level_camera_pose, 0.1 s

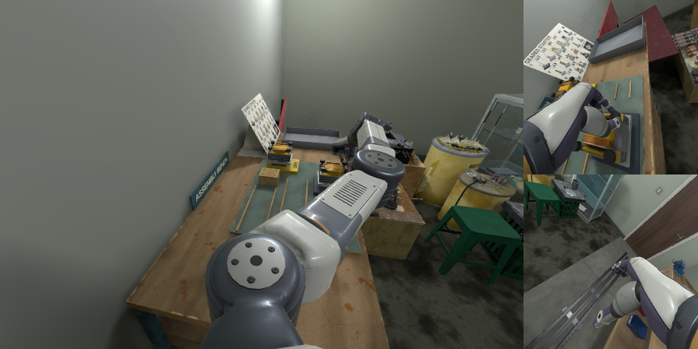R 570 280 -19, 0 100 0, 99 0 12, 96, tips 15 -12 123, 21 106 124, 4 106 125, -13 107 122, -28 104 102. L 344 421 796, 8 100 6, 30 4 -95, 4, tips 21 -33 124, 15 -61 125, 7 -44 70, -10 -40 62, -21 -39 56. Base. Head 83 31. Camera 554, 0 52 85, 100 0 0
R643570245500600500599500512096t500500500i500500500m500500500r500500500l500500500 L586605449508600506530504405004t500500500i500500500m500500500r500500500l500500500 B500500500 E500500

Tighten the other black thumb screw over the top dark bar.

L587605449501600503495503400000t496471487i506530485m500500497r500500497l500500499
